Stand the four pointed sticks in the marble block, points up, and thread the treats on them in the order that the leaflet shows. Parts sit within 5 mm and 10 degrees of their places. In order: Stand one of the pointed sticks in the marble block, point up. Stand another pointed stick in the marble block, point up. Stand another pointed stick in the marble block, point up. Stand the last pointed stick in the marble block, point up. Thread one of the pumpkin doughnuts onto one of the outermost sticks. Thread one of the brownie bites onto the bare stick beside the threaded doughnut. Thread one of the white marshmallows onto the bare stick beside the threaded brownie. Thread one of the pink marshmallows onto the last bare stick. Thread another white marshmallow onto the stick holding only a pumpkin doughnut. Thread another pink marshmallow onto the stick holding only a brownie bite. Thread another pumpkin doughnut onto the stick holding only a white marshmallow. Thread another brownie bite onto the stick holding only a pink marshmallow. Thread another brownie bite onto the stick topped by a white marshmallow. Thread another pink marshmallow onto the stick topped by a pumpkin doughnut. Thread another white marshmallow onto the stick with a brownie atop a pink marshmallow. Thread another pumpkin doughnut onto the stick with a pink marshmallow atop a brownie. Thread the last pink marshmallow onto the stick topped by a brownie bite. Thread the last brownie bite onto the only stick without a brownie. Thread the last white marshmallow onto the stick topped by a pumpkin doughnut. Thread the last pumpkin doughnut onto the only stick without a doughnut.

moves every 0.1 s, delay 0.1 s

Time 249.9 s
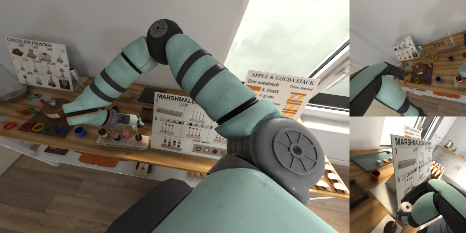C551 R461606326498595533600500507017t513524604i518552605m503556604e495527330 L412522282500600500563500422081t513510603i518411604m503410605e392496200 E461547

hold
R502508500
R502518500
R501526500
R501530500
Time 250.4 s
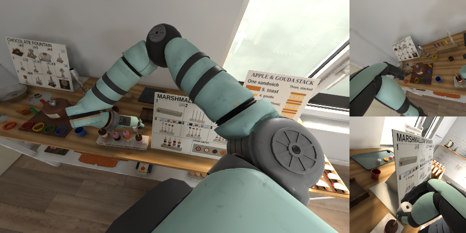C551 R461610326498595533600500507017t513524604i518552605m503556604e494530330 L412522282500600500563500422081t513510603i518411604m503410605e392496200 E461547

R501528499
R501523499
R502517499
R502511499
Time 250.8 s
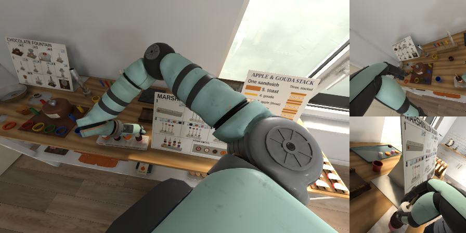C551 R461623326498595533600499506017t513524604i518552605m503556604e491539330 L412522282500600500563500422081t513510603i518411604m503410605e392496200 E461547

R502505500
hold
Rt499504499i499497499m501499500
hold
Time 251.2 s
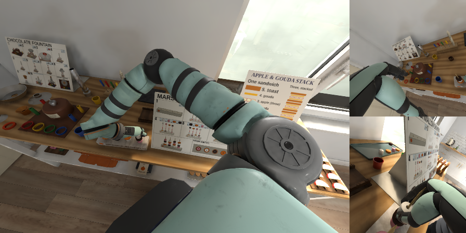C551 R461626326498595533600500507017t513524604i518552605m503556604e491542330 L412522282500600500563500422081t513510603i518411604m503410605e392496200 E461547

Rt499503500
R501499500t501501500i500499500m500499500
R501500500t501500500i501501500m499500500
Rt501499500i501502500m499501500
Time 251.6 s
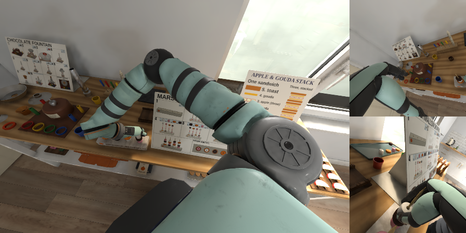C551 R461626326498595533600500507018t512524604i517552605m504556605e491542330 L412522282500600500563500422081t513510603i518411604m503410605e392496200 E461547

R501497499t500498500i500502500m499502500
R501489499t500497500i500503500m500503500
R501480499t500494500i500507500m500506500
R501467498t500489500i500513500m500511500
